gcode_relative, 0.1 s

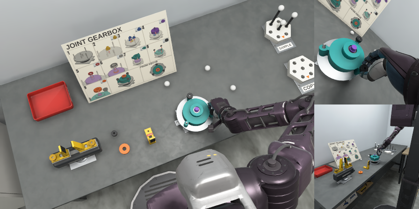R 368 -246 104, -1 0 -100, 100 -2 -1, 18, tips 12 24 104, 21 55 105, 5 55 104, -8 35 47, -18 35 43. Base. Camera 101 61 1207, 31 -9 -95, -28 -96 0

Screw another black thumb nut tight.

G91 G1 X0.0 Y0.0 Z0.0 A-0.2 B0.0 C-10.2 S4.9
M100 (thumb) -1.3 -7.4 2.0
M100 (index) 0.6 3.7 1.0
M100 (middle) 0.0 3.0 1.0
